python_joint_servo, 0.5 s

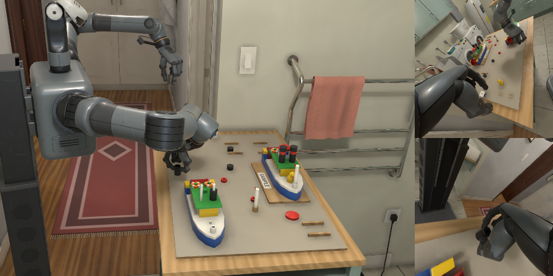R joints 74 79 -81 127 124 -56 -71, 397 -121 937, 1 2 -100, -48 87 1, 8, tips 17 29 107, 25 61 110, 6 45 64, -13 41 58. L joints 111 106 -100 116 131 -61 -36, 499 297 1129, -2 0 -100, -50 87 1, 19, tips 16 -22 124, 26 -71 125, 6 -44 75, -13 -40 66. Torso joints 666. Base. Camera -42 -1426 1711, 35 84 -42, 93 -37 4
right.servo_j([1.290, 1.371, -1.411, 2.216, 2.173, -0.985, -1.235])
right.gripper.move(0.008)
right.move_thumb(0.017, 0.029, 0.107)
right.move_index(0.025, 0.061, 0.110)
right.move_middle(0.006, 0.045, 0.064)
right.move_ring(-0.013, 0.041, 0.058)
left.servo_j([1.942, 1.846, -1.752, 2.027, 2.295, -1.060, -0.622])
left.gripper.move(0.019)
left.move_thumb(0.016, -0.022, 0.124)
left.move_index(0.026, -0.071, 0.125)
left.move_middle(0.006, -0.044, 0.075)
left.move_ring(-0.013, -0.040, 0.066)
torso.move(0.666)
base.move(0.000, 0.000, 0.000)

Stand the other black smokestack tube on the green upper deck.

right.servo_j([1.291, 1.698, -1.342, 2.192, 2.385, -1.178, -1.450])
right.gripper.move(0.000)
right.move_thumb(0.018, 0.033, 0.105)
right.move_index(0.025, 0.054, 0.106)
right.move_ring(-0.013, 0.042, 0.057)
left.servo_j([1.947, 1.847, -1.747, 2.024, 2.297, -1.068, -0.618])
left.gripper.move(0.020)
left.move_thumb(0.016, -0.021, 0.124)
left.move_index(0.025, -0.071, 0.125)
left.move_ring(-0.013, -0.040, 0.067)
torso.move(0.663)
